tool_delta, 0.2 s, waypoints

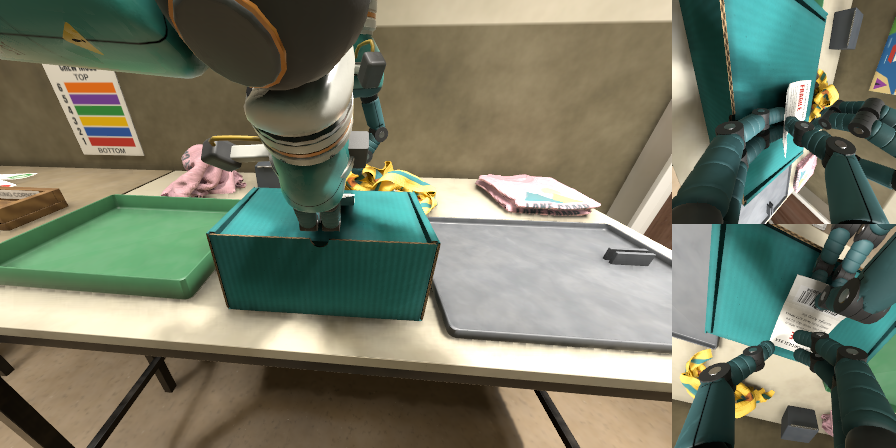R 12 99 351, 0 100 7, -94 2 -34, 20, tips 0 -19 145, 12 18 147, -12 18 147. L -14 123 286, 4 67 74, 3 -74 67, 0, tips 0 8 145, 12 -5 145, -12 -5 146. Base. Head 6 29. Camera 279, 0 48 88, 100 0 0

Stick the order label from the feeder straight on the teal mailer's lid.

R501518516500500500499t500500500i500500500m500500500 L500490505501500500500t500489495i500507497m500507497 B500500500
